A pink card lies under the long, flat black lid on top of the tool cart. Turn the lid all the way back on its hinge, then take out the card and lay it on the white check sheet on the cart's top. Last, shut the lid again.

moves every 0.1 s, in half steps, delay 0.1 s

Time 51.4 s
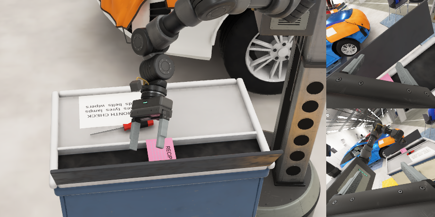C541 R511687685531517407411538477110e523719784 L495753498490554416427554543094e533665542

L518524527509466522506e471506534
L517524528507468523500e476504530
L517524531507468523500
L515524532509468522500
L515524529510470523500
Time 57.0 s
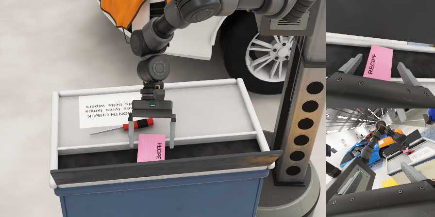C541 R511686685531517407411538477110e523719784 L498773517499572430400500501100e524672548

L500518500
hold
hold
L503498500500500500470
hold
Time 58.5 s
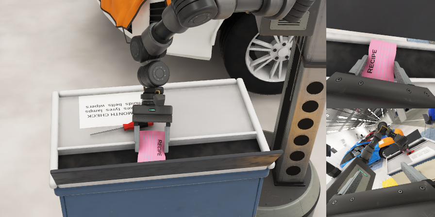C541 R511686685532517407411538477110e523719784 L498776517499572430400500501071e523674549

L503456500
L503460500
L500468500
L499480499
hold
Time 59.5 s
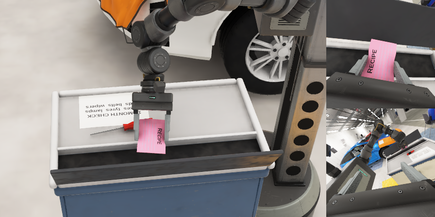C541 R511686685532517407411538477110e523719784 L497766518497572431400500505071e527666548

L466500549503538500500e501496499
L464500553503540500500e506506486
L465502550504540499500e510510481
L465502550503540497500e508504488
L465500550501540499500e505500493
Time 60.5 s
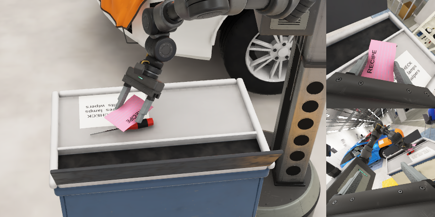C541 R511686685531517407411538477110e523719784 L479766544456576452426500567070e530667543

L466500555503540497500
L467500553503540497500
L467502553503540497500
L470510551501540499500
L473520548501540499500e503514489
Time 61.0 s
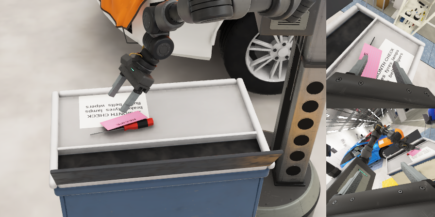C541 R511686685532517407411538477110e523719784 L470766558444577471454501589070e533669539

L482536537501542499500
L490546522503538497500
L497550508501524499500
L500544500
L503526500
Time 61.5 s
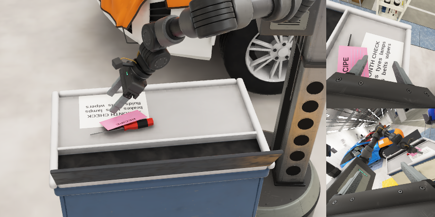C541 R511686685531517407411538477110e523719784 L466775566439579490484500599070e534676534

L501508501500500500522
hold
hold
hold
hold
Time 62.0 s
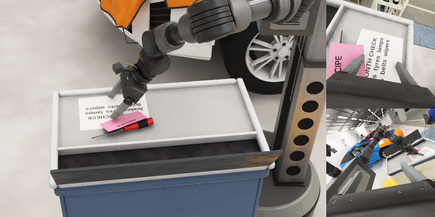C541 R511686685532517407411538477110e523719784 L466778566439579491485500599092e533678534

hold
hold
L502484496502498496500
L502468490502494490503
L502456482504488480500
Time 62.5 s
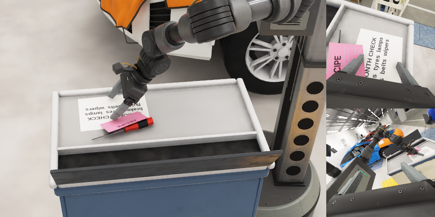C541 R511686685532517407411538477110e523719784 L466778565440579491485500599092e534678534

L506458476506482473508
L506468465506478471500
L507484454507476469500
L507498445509476471500
L507506442510478469500
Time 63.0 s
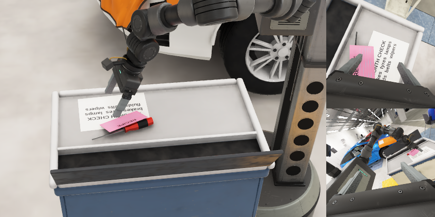C541 R511686685532517407411538477110e523719784 L467769558460591487469500595100e535668537

L507508451510480472500
L505506461510484478500
L504502478506490489500
hold
hold
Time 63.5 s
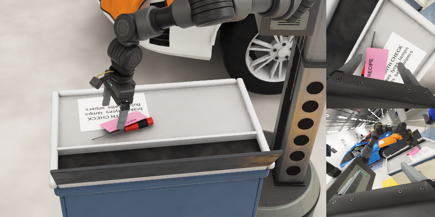C541 R511686685531517407411538477110e523719784 L469770547481598491455499589100e533670538

hold
hold
L499514501
L497526503499500499500
L497528508
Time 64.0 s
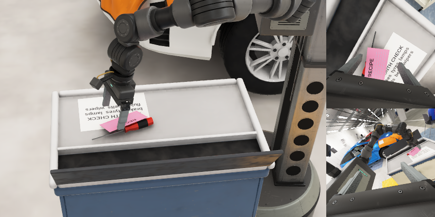C541 R511686685531517407411538477110e523719784 L469771547481598491455499589100e533670538

L492520515
L489512521501502499500
L489504523501506499500
L491500526502510496500
L494502527502512496500e487508512
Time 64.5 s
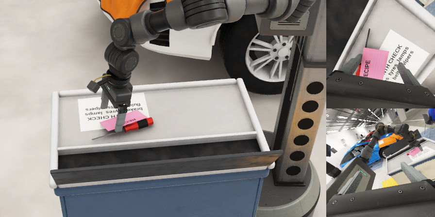C541 R511686685531517407411538477110e523719784 L467776550482598491456500590100e529673542

L493510525502514496500
L496516522502514496500
L496510514
L500504506
hold
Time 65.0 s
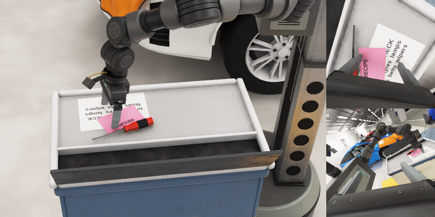C541 R511686685532517407411538477110e523719784 L465778556485599494466500594100e526675545

hold
hold
L500504503504498504500
L498508504505498509500
L500508503502498509500
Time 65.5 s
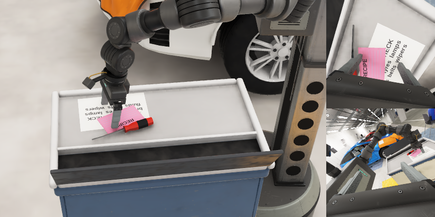C541 R511686685532517407411538477110e523719784 L465778557484599495465499594100e526675544

L498506504501500507500
L499504514500506503500
L497504521500510500500
L496504517500508500500
L497504508
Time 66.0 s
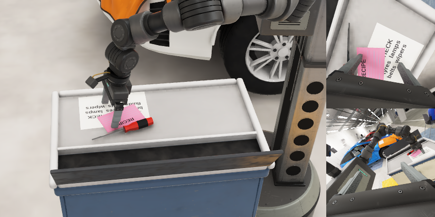C541 R511686685531517407411538477110e523719784 L465779559480598496468497595100e527675543

hold
hold
hold
L499496499501494501500
L496492493501486504500
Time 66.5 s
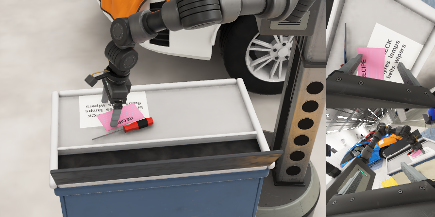C541 R511686685531517407411538477110e523719784 L465779560479598496469498595100e526675544

L494490476498476507500
L495496461494468508500
L496504469494474508500
L496512487494484508500
L494510505495494507500
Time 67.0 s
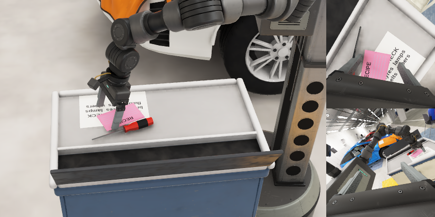C541 R511686685531517407411538477110e523719784 L464778554476596489451498587100e527675543

L491504516
L489498523500508503500
L491498526499516501500
L493498528499518501500
L494498527500518500500
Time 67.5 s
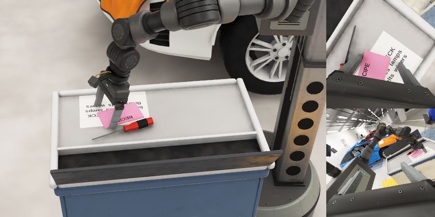C541 R511686685532517407411538477110e523719784 L461779558472595487453498588100e525676545

L495500518
L498500507
L501500501500502500500
hold
hold
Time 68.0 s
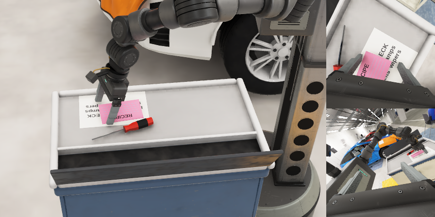C541 R511686685532517407411538477110e523719784 L460779562471595489461498592100e524675546

L500480494499500501500
L499458487496500504500
L503434470487502512500
L506424449476506519493e535456479
L510432424469508520500e541464471
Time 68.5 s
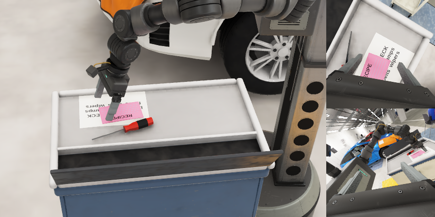C541 R511686685532517407411538477110e523719784 L461772559467593486462501592100e527670545

L512448403468508518486
L515462390465508515500
L516466386464508514493
L519468389465510509500
L520466388467510505496
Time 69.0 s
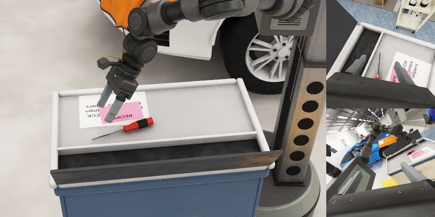C541 R511686685532517407411538477110e523719784 L464758535452580463467523592079e539664536

L520466391467510502500
L520468391470512500500e555506456
L520470391472512496500e559510455
L520470391476512492500
L520474393479512489500
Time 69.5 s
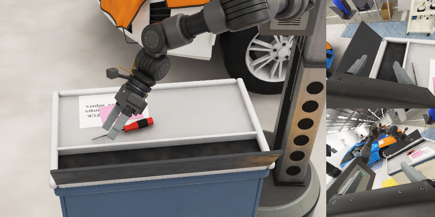C541 R511686685531517407411538477110e523719784 L469750506447567449477547585075e553664525

L518484400484512488500
L514510420488508489500
L510534442495504494500
L507544459497502497500
L504538472
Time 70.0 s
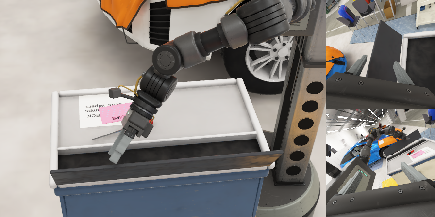C541 R511686685531517407411538477110e523719784 L474750484448566445488559580075e561668519

L504522486
hold
hold
hold
hold
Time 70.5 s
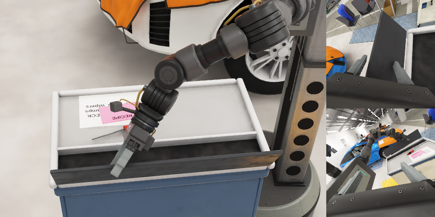C541 R511686685532517407411538477110e523719784 L475755480448565445489559580075e561672518

L496500514500500500496
L496498528
L495488542
L493484552
L492486560499500499500
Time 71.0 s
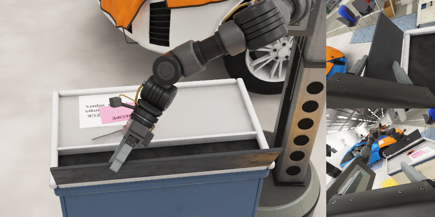C541 R511686685532517407411538477110e523719784 L474754484448565444488559580072e560670519

L492490566496500498479
L490496570492502500500
L490508570487502498483
L489516569485500498500
L489522569483500496500
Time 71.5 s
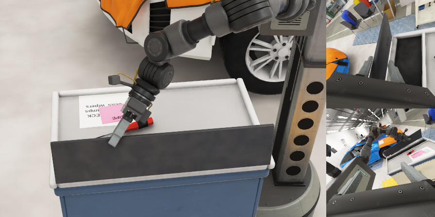C541 R511686685531517407411538477110e523719784 L472751501449561440489565576041e550664527

L492534560487500498500
L494546551496500498500e446534532
L496554538506500500500e470542505
L497552527513500502500
L499548520518500502500
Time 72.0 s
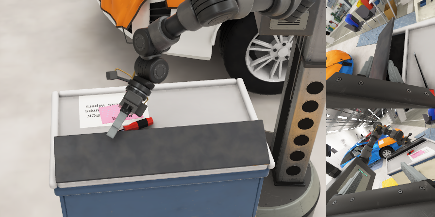C541 R511686686532517407411538477110e523719784 L469761515450558436490570571041e534669538

L499542517521500503500
L499532514522500504500
L499522514520500504500
L499510514513500502500
L499502517
